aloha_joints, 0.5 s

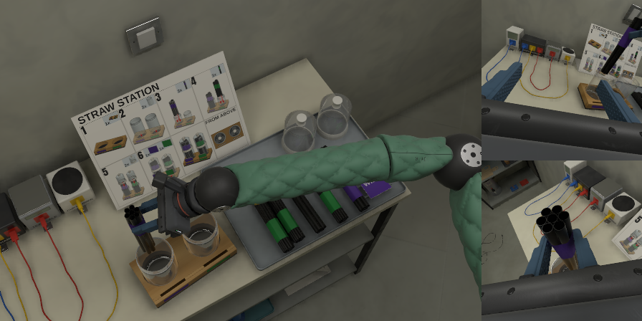R joints 106 26 -94 92 -85 37 12, 885 152 308, 43 71 -55, 86 -51 0, 33. L joints 36 97 -35 139 10 -34 -88, 656 419 244, 97 -19 -12, -18 -98 8, 110. Torso joints 463. Base. Camera 379 234 1407, 39 -27 -88, -59 -81 -2
[0.624, 1.697, -0.619, 2.432, 0.176, -0.587, -1.536, 1.00, 1.858, 0.446, -1.634, 1.604, -1.488, 0.644, 0.205, 0.30, 0.463, 0.000, 0.000, 0.000]

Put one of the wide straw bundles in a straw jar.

[0.625, 1.698, -0.620, 2.432, 0.176, -0.587, -1.535, 1.00, 1.777, 0.454, -1.711, 1.650, -1.634, 0.535, 0.284, 0.18, 0.463, 0.000, 0.000, 0.000]
